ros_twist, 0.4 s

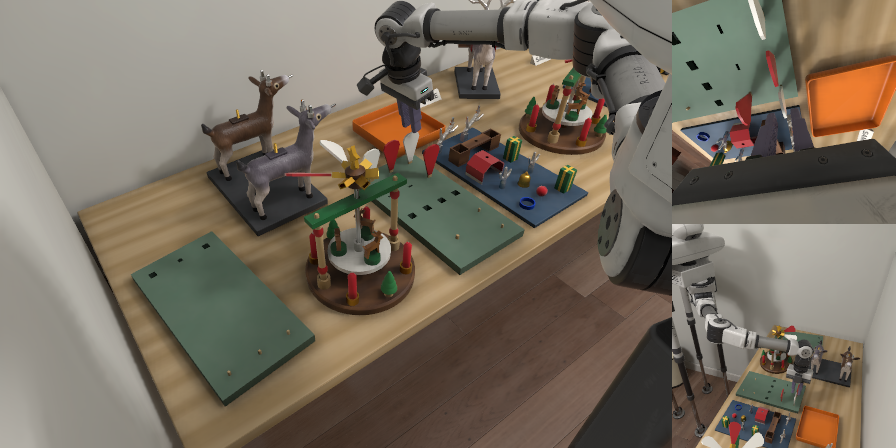R 867 -66 120, 3 -21 -98, 97 26 -2, 20. Base. Camera 43 370 679, 71 -22 -67, -33 -94 -4

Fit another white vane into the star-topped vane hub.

twist: {linear: {x: -0.003, y: -0.004, z: -0.095}, angular: {x: 0.00, y: 0.02, z: 0.02}}
gripper: {position: 0.020}
cmd_vel: {linear: {x: 0.000, y: 0.000}, angular: {z: 0.000}}
